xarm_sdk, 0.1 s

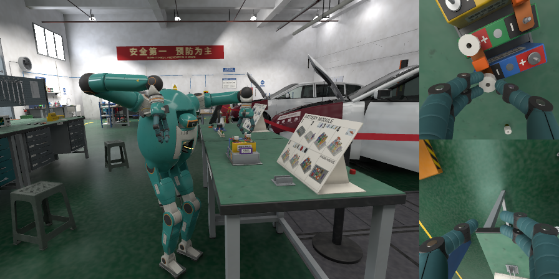R 395 -448 206, 28 -16 -95, -46 84 -28, 31, tips 0 -25 146, 12 24 147, -12 24 147. L 458 174 147, 0 0 -100, -97 -24 0, 15, tips 0 17 145, 12 -16 146, -12 -15 147. Base. Camera 1101 -1073 378, -58 79 -19, 81 59 -3
right.set_servo_cartesian([395.2, -448.1, 205.6, -163.5, 9.4, -148.3])
right.set_gripper_position(212)
right.move_thumb(0.0, -24.9, 145.6)
right.move_index(11.5, 23.8, 146.6)
right.move_middle(-11.5, 23.5, 146.6)
left.set_servo_cartesian([458.0, 173.5, 147.2, 179.8, -0.1, -76.1])
left.set_gripper_position(103)
left.move_thumb(0.0, 16.9, 145.1)
left.move_index(11.5, -15.7, 146.5)
left.move_middle(-11.5, -15.1, 146.7)
base.move(0.0, 0.0, 0.0)

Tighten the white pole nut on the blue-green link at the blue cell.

right.set_servo_cartesian([395.3, -448.7, 205.2, -163.6, 9.4, -148.4])
right.set_gripper_position(211)
right.move_thumb(0.0, -24.6, 146.0)
right.move_index(11.5, 23.9, 146.5)
right.move_middle(-11.5, 24.4, 146.6)
left.set_servo_cartesian([458.6, 171.4, 148.0, 179.7, -0.3, -76.9])
left.set_gripper_position(7)
left.move_thumb(0.0, 10.0, 142.1)
left.move_index(11.5, -10.7, 144.4)
left.move_middle(-11.5, -9.9, 144.6)
base.move(0.1, 0.0, 0.0)
